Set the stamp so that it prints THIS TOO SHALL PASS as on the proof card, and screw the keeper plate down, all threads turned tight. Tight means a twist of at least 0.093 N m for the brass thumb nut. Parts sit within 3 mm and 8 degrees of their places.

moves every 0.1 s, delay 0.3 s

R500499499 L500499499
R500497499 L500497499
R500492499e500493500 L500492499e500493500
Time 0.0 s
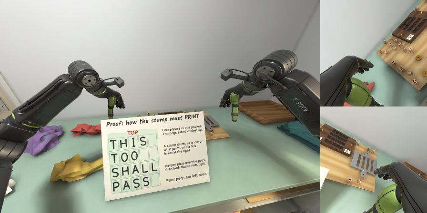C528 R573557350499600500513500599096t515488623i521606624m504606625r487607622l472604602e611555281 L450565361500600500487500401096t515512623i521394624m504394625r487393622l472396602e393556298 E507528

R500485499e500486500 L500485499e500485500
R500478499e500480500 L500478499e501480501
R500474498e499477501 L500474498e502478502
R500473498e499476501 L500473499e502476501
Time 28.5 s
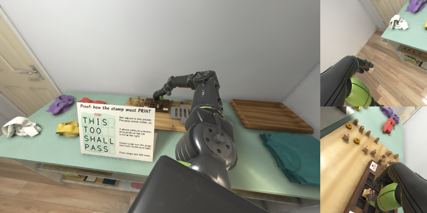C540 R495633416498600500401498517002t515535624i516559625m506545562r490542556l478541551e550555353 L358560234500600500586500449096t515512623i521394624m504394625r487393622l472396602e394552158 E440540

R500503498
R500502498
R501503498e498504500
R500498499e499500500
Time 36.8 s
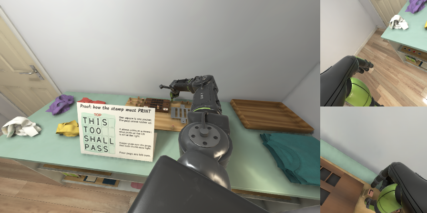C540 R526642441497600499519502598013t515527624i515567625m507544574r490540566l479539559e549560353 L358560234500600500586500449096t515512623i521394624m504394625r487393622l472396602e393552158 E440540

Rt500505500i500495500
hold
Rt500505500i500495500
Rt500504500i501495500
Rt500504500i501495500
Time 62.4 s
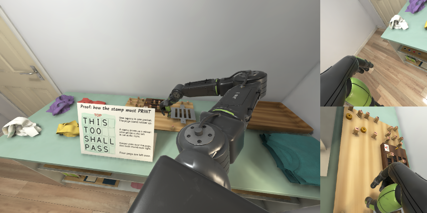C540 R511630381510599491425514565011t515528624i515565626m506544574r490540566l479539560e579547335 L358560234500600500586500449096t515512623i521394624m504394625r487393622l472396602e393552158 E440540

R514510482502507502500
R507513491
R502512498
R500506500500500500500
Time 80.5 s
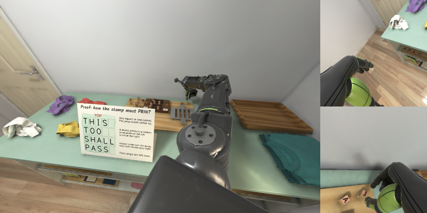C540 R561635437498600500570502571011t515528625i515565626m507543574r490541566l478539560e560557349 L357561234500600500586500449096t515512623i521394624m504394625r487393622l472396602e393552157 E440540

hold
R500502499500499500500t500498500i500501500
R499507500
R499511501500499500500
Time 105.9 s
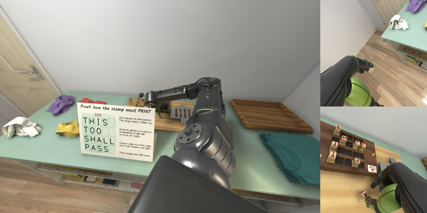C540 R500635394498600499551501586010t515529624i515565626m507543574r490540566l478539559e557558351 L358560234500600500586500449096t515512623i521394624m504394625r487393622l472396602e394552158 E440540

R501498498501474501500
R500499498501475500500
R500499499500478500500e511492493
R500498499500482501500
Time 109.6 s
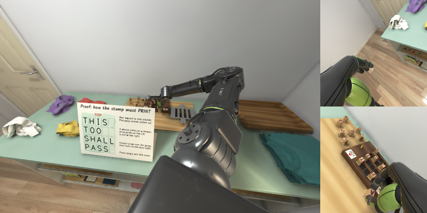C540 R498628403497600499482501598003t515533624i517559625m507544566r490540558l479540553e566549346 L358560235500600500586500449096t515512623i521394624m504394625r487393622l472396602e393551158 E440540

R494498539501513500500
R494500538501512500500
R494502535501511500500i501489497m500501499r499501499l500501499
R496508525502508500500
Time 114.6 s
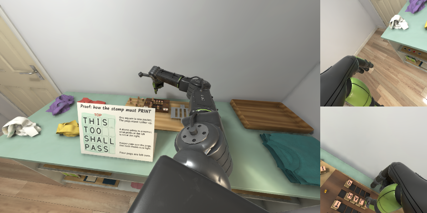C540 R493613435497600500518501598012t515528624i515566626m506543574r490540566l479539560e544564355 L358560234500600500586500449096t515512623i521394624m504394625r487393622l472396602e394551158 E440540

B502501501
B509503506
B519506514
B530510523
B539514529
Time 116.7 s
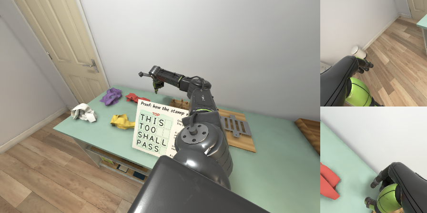C540 R492613435497600500518501598012t515528624i515566626m506543574r490540566l479539560e543564355 L358559234500600500586500449096t515512623i521394624m504394625r487393622l472396602e393551158 E440540

hold
hold
hold
Re498497501
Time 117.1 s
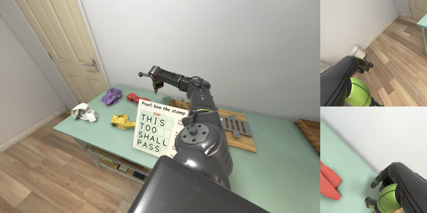C540 R493613434498600500518501598012t515528624i515566626m506543574r490540566l479539560e544564355 L358560234500600500586500449096t515512623i521394624m504394625r487393622l472396602e394551157 E440540

Re498492502
R500497499
R501497499e500491501
Re499490501
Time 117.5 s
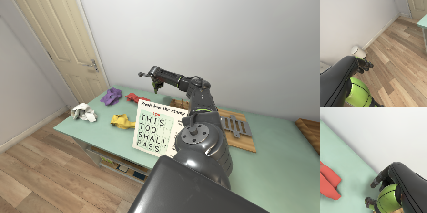C540 R492614434498600499518501598012t515528624i515566626m506543574r490540566l479539560e544562355 L358560234500600500586500449096t515512623i521394624m504394625r487393622l472396602e394552157 E440540

hold
Re499493501
R500498499
Re499491500
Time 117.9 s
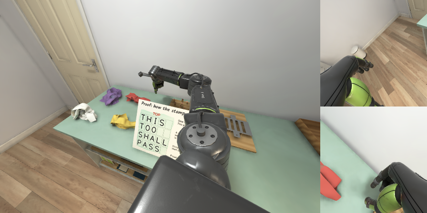C540 R492613434497600500518501598012t515528624i515566626m506543574r490540566l479539560e544559355 L358560234500600500586500449096t515512623i521394624m504394625r487393622l472396602e394551157 E440540

Re499492500
Re498487501 Le501500501
R501497499501500500500e498489501 Le501500501
Re497492500
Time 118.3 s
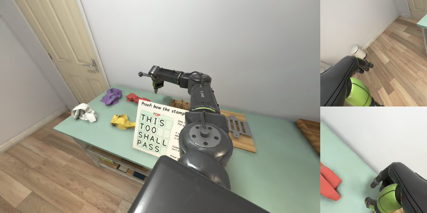C540 R492614434498600499518501598012t515528624i515566626m506543574r490540566l479539560e543556356 L358560234500600500586500449096t515512623i521394624m504394625r487393622l472396602e394552157 E440540

hold
hold
hold
hold
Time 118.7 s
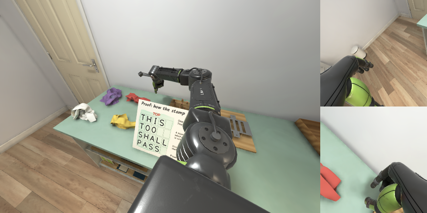C540 R492614435497600500518501598012t515528624i515566626m506543574r490540566l479539560e543553356 L358560234500600500586500449096t515512623i521394624m504394625r487393622l472396602e394551157 E440540

R511498501500498500500t500499500i500501499
R523498505500496500500
R534498508500495500500
R540498510500494500500
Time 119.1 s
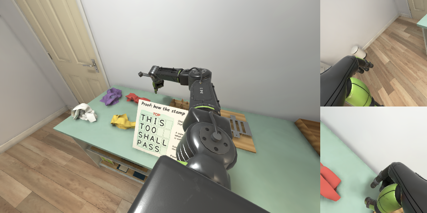C540 R493614435498600500517501599011t515528624i515566626m506543574r490540566l479539560e544553355 L358560234500600500586500449096t515512623i521394624m504394625r487393622l472396602e394551157 E440540

R545500512500493500500
R547503512500492500500
R545511511500492500500
R539520510500493500500
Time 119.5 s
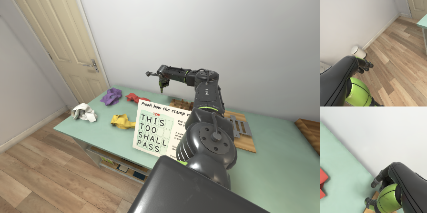C540 R506614438498600499510501599013t515527624i515566625m506543574r490540566l479539560e551554353 L358560234500600500586500449096t515512623i521394624m504394625r487393622l472396602e394551157 E440540

R531527507501495500500
R521530505501496500500
R512528502
R506524500500499500500
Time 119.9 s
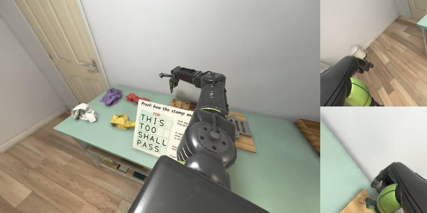C540 R527621445498600499498501600013t515527624i515567625m506543574r490540566l479539560e556556351 L358560234500600500586500449096t515512623i521394624m504394625r487393622l472396602e394551157 E440540

R503518499
R502512499
R501506498501500500500
hold
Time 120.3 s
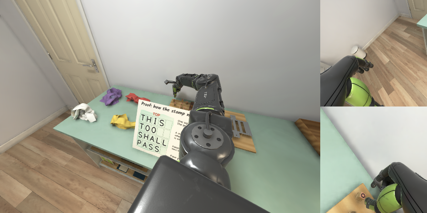C540 R532633446498600499495501600013t515527624i515567625m506543574r490540566l479539560e551559353 L358560234500600500586500449096t515512623i521394624m504394625r487393622l472396602e394551157 E440540

hold
hold
hold
hold
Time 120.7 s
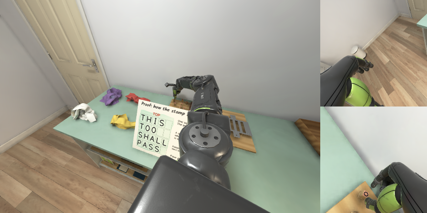C540 R532636446498600500495500600013t515527624i515567625m506543574r490540566l479539560e550559353 L358560234500600500586500449096t515512623i521394624m504394625r487393622l472396602e394551157 E440540

R499498498
hold
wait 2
R500502498500501500500
R500506498
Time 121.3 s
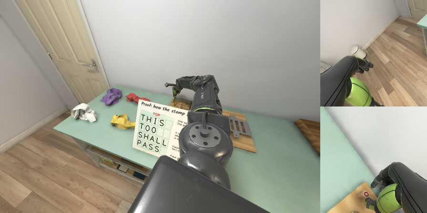C540 R532636446498600500495500600013t515527624i515567625m506543574r490540566l479539560e550559353 L358560234500600500586500449096t515512623i521394624m504394625r487393622l472396602e394551157 E440540

R500509498500501500500
R500510499
R500508498500501500500
R499505498
R500502498500500500500
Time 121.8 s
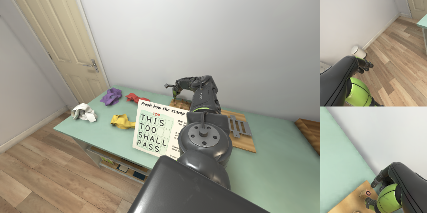C540 R531639446498600500496500600013t515527624i515567625m506543574r490540566l479539560e549560354 L358560234500600500586500449096t515512623i521394624m504394625r487393622l472396602e394551157 E440540

hold
hold
hold
Rt500505500i500497500
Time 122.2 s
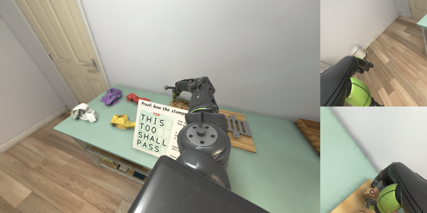C540 R531643446498600500497500600013t515527624i515567625m506543574r490540566l479539560e547562354 L358560234500600500586500449096t515512623i521394624m504394625r487393622l472396602e394551157 E440540

hold
Rt500505500
Rt500505500i500497500
Rt500504500i500497500
Rt500504500i500497500
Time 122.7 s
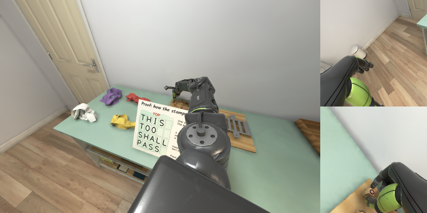C540 R531643446498600500497500600008t515531624i516564625m506543574r490540566l479539560e547562354 L358560234500600500586500449096t515512623i521394624m504394625r487393622l472396602e394551157 E440540

Rt500504500i500496500
Rt500501500i500499500
Rt500505498i500495499m500500499r500500499l500500499
Rt501510496i501491497m500500497r500500497l500500497
R500493499t501511496i502490496
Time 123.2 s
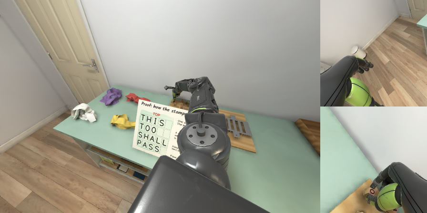C540 R531643446498600500497500600002t515535625i516562625m506543574r490540566l479539560e547562354 L358560234500600500586500449096t515512623i521394624m504394625r487393622l472396602e394551157 E440540

R500484499t501511496i502489496m500500497r500500497l501500497
R503476496500503500500t501511497m500500497r500500497l501501498
R508472492500509500500m500500497r500500497l501501498
R515474488500515500500m500500497r500500497l500500498
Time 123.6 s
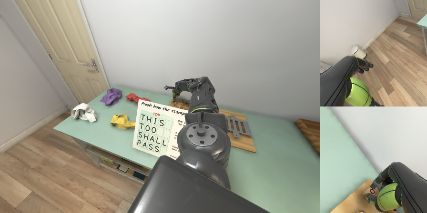C540 R531642446498600499497500600001t515536624i516561625m506544572r490540564l479539557e547562354 L358560234500600500586500449096t515512623i521394624m504394625r487393622l472396602e394551157 E440540

R521480484500521500500
R523487483500525500500m500500497r500501497l500500498
R524493482500526499500
R524496482500526499500m500500497r500501498l500501498
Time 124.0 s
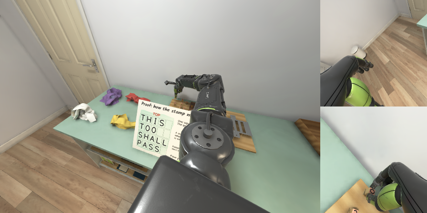C540 R535631443497600499510501600001t515536624i516561625m506544568r490540561l479540555e557557351 L358560234500600500586500449096t515512623i521394624m504394625r487393622l472396602e394551157 E440540

R524497482500526500500
R525499481500526500500m500501498r500501498e507502495
R525499481500526499500e505503496
R525498481500527499500e503501498
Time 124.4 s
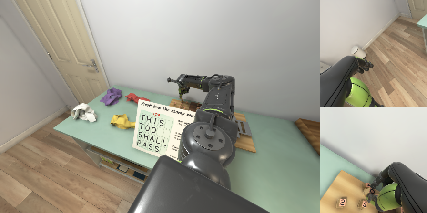C540 R545628436498600500547501588001t515537624i516561625m507544565r490541558l479540552e564556347 L358560234500600500586500449096t515512623i521394624m504394625r487393622l472396602e394551157 E440540

R524498481500526500500r499502499l500501499e501502499
R524499481499526500500
R524499481499526500500
R524498481500526500500
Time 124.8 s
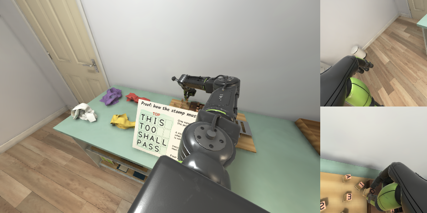C540 R556628428498600501578501563001t515537624i516561625m507545563r490542556l478541552e568556345 L358560234500600500586500449096t515512623i521394624m504394625r487393622l472396602e393551158 E440540

R525498481500526500500
R524498481499526500500
R524498481499526500500
R524499482500525500500
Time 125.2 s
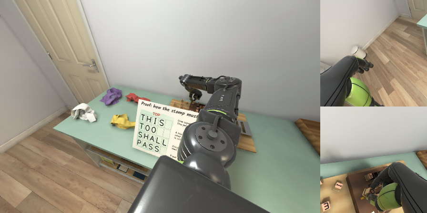C540 R567628420498600500596502527001t515537624i516561625m507545563r490543556l478542551e569557344 L357560234500600500586500449096t515512623i521394624m504394625r487393622l472396602e394551157 E440540

R523500482500525500500
R520503484500521500500
R515508488500516500500
R509512492500510500500
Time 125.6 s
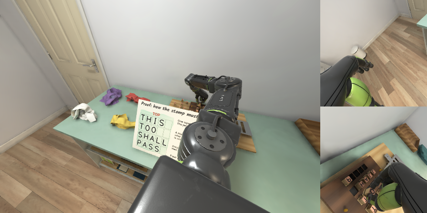C540 R577628412498600500599502488001t515537624i516561625m507545563r490543556l478542551e569557344 L357560234500600500586500449096t515512623i521394624m504394625r487393622l472396602e393551157 E440540

R504512496
R501508499
R500503499
hold
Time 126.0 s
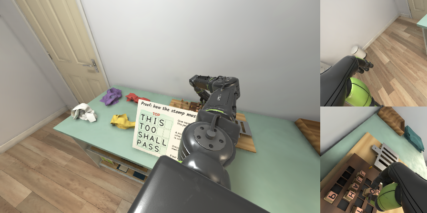C540 R584632407498600500593502463001t515537624i516561625m507545563r490543556l478542551e567557345 L357560234500600500586500449096t515512623i521394624m504394625r487393622l472396602e393551157 E440540

hold
hold
hold
hold
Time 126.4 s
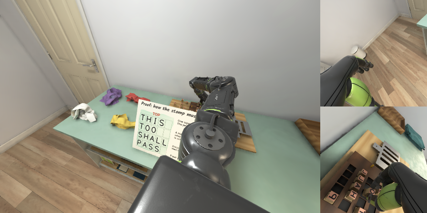C540 R584635407498600500593502462001t515537624i516561625m507545563r490543556l478542551e566557346 L357560234500600500586500449096t515512623i521394624m504394625r487393622l472396602e393551157 E440540

R500500499500502500500
R499501500500503500500
R499502500500502500500
R500502499
R500503499
R500503499
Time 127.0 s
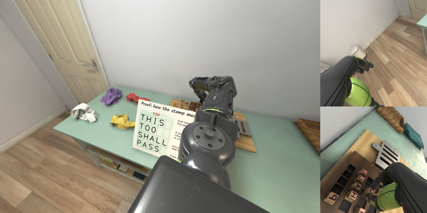C540 R584636408498600500592502460001t515536624i516561625m507545563r490543556l478542551e564557347 L357560234500600500586500449096t515512623i521394624m504394625r487393622l472396602e393551157 E440540

R500502498
R501502498
hold
R500500499
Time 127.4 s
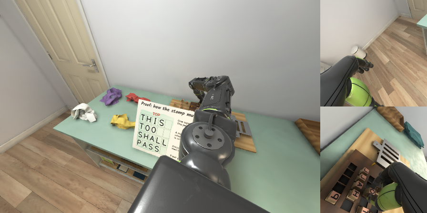C540 R584637408498600500591502460001t515537624i516561625m507545563r490543556l478542551e562558348 L357560234500600500586500449096t515512623i521394624m504394625r487393622l472396602e393551157 E440540

hold
hold
Rt501508497i501492498
Rt500503499i500497499
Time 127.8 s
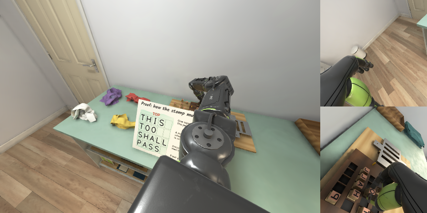C540 R584639408498600500591502459001t515537624i516561625m507545563r490543556l478542551e562558348 L357560234500600500586500449096t515512623i521394624m504394625r487393622l472396602e393551157 E440540

Rt500499500i500501500
Rt500497500i500503500
Rt500496500i500504500
hold
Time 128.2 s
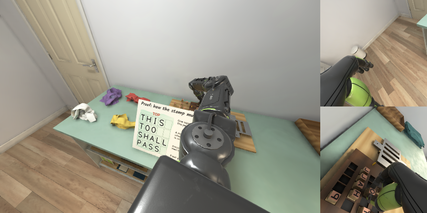C540 R584639408498600500591502460002t515536624i515562625m507545563r490543556l478542551e562558348 L357560234500600500586500449096t515512623i521394624m504394625r487393622l472396602e393551157 E440540

Rt500495500i499500500m500500502r500499502l500499501
Ri500499500m500500506r500498506l501498505
Ri500499500m500498507r500499504l500498504
Rm500497505r500497504l501498504
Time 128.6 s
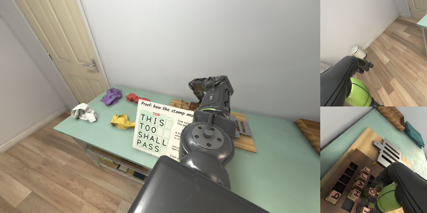C540 R584639408498600500591502460008t515532624i516565625m507545563r490543556l478542551e562558348 L357560234500600500586500449096t515512623i521394624m504394625r487393622l472396602e393551157 E440540

Rm500499504r500498504l501498503
Rl501499503
R500496498m500500502
R500489498m500500502r500500502l500500501
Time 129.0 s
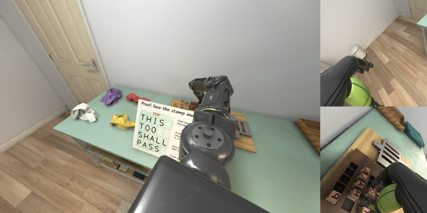C540 R584639408498600500591502460009t515529624i515565625m507542571r490540562l479539556e562558348 L357560234500600500586500449096t515512623i521394624m504394625r487393622l472396602e393551157 E440540

R500482499500499500500m500501502l500500501
R498480502499493501500r500501502
R494483505498485502500l500501501
R492490507498478503500
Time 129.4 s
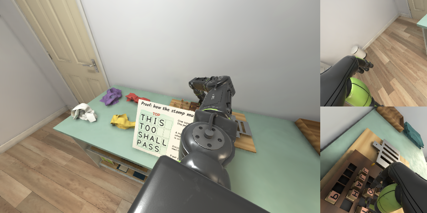C540 R584636407498600500592502460009t515529624i515565625m507542573r490539565l479538558e563557347 L357560234500600500586500449096t515512623i521394624m504394625r487393622l472396602e393551157 E440540

R491496509498475505500
R491499510497474507500
R492499510496474509500
R492499510496475509500
